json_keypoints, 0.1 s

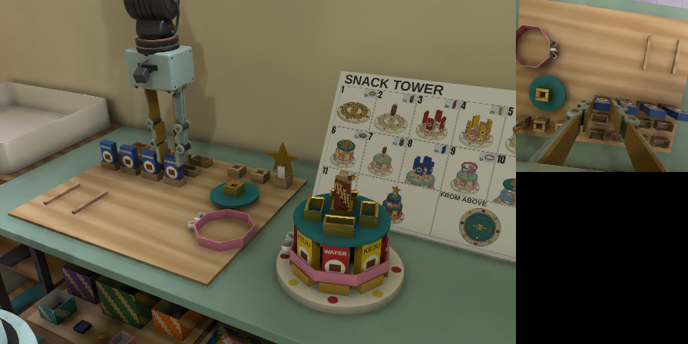R 650 111 88, 0 0 -100, 0 100 0, 42. Camera -140 -580 551, 77 45 -45, 49 -87 -4
{"arm": {"points": [650.3, 110.4, 208.3, 650.1, 79.5, 88.2, 650.4, 141.7, 88.3]}}

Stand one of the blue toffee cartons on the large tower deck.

{"arm": {"points": [649.3, 110.4, 206.1, 649.5, 79.8, 86.0, 649.7, 141.5, 86.2]}}
